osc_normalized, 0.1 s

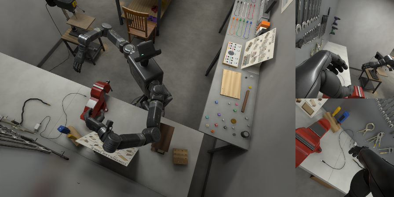R 397 -333 330, 10 -14 -99, 82 57 0, 96, tips 15 -31 112, 21 124 112, 4 124 114, -12 124 110, -29 120 89. L 432 227 592, -36 -80 -49, -83 51 -23, 41, tips 15 -19 125, 21 -75 126, 4 -75 125, -13 -75 121, -27 -78 109. Base. Camera 322 610 1380, -20 -35 -91, -86 51 -1

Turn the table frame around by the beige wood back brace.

[-0.001, 0.003, 0.001, 0.000, 0.000, 0.000, -1.00, 0.000, 0.000, 0.000, 0.000, 0.000, 0.000, 0.000, 0.000, 0.000, 0.000, 0.000, 0.000, 0.000, 0.000, 0.000, -0.001, 0.003, 0.000, 0.000, 0.000, 0.000, 0.14, 0.000, 0.000, 0.000, 0.000, 0.000, 0.000, 0.000, 0.000, 0.000, 0.000, 0.000, 0.000, 0.000, 0.000, 0.000, -0.098, 0.063, 0.085]
